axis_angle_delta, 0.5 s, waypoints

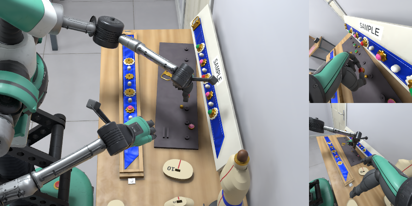R 391 -242 277, -21 37 -91, 80 60 6, 96, tips 15 -12 123, 21 106 124, 4 106 125, -13 107 122, -28 104 102. L 607 125 66, 1 0 -100, -19 -98 0, 7, tips 18 -31 107, 19 -61 108, 7 -44 66, -9 -40 58, -21 -40 53. Base. Camera 394 -1116 1305, 6 70 -71, 100 -6 2

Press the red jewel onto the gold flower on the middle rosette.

right position: 0.0 0.0 0.0; rotation: -0.99 -0.10 -0.06 0.1; thumb: 0.0 0.0 0.0
left position: -10.8 3.8 1.1; rotation: -0.02 0.04 -1.00 9.6; gripper: 0.0; thumb: 0.0 -0.8 -0.4; index: 0.1 0.8 -0.4; middle: 0.0 -0.1 -0.3; ring: -0.1 -0.1 -0.2; little: 0.0 -0.2 -0.2
base: 0.0 0.0 0.0
